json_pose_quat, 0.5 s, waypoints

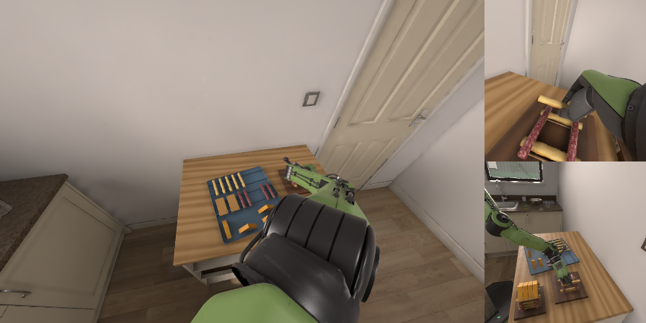R 184 -767 76, 12 -45 -88, -63 -72 28, 3, tips 15 34 125, 16 61 126, 7 44 66, -10 42 59. Base. Head -52 46. Camera 99 -64 798, 43 -55 -72, -79 -61 0
{"arm": {"position": [0.184, -0.767, 0.076], "rotation": [0.199, 0.917, -0.316, 0.136], "gripper": 0.003, "thumb": [0.015, 0.034, 0.125], "index": [0.016, 0.061, 0.126], "middle": [0.007, 0.044, 0.066], "ring": [-0.010, 0.042, 0.059]}, "base": [0.000, 0.000, 0.000], "head": [-0.909, 0.805]}

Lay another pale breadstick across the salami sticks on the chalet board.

{"arm": {"position": [0.176, -0.772, 0.073], "rotation": [0.201, 0.916, -0.318, 0.136], "gripper": 0.000, "thumb": [0.015, 0.041, 0.123], "index": [0.016, 0.054, 0.124], "middle": [0.006, 0.044, 0.066]}, "base": [0.000, 0.000, 0.001]}
